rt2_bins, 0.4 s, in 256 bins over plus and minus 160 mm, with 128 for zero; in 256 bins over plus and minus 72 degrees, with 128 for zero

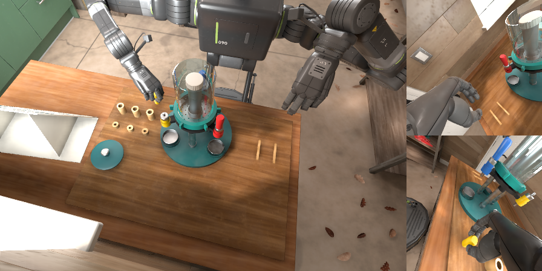R 350 -261 54, 0 0 -100, 49 87 0, 17, tips 15 29 125, 24 60 126, 6 61 125, -10 40 65, -22 39 59. L 447 189 280, 0 0 -100, -96 30 0, 20, tips 15 -29 124, 24 -64 125, 6 -64 126, -10 -41 66, -21 -39 60. Base. Camera 828 25 755, -44 -8 -89, -21 98 1

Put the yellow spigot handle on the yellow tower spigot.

0 144 138 180 127 128 120 252 128 129 128 128 126 127 128 126 128 128 128 126 129 128 126 128 128 128 128 128 128 202 128 128 128 128 128 128 128 128 128 128 128 128 128 128 128 128 128 128
